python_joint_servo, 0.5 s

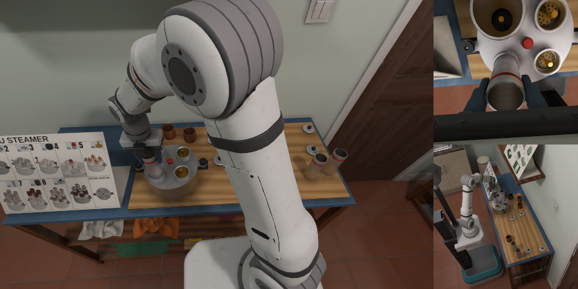R joints -42 21 112 0 47 45, 412 320 208, 0 0 -100, -4 -100 0, 48. Torso joints 506. Base. Camera 0 142 753, 64 -6 -77, -10 -100 0
arm.servo_j([-0.738, 0.370, 1.949, -0.003, 0.826, 0.782])
arm.gripper.move(0.048)
torso.move(0.506)
base.move(0.000, 0.000, 0.000)

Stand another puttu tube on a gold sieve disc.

arm.servo_j([-0.738, 0.372, 1.950, -0.003, 0.824, 0.783])
arm.gripper.move(0.060)
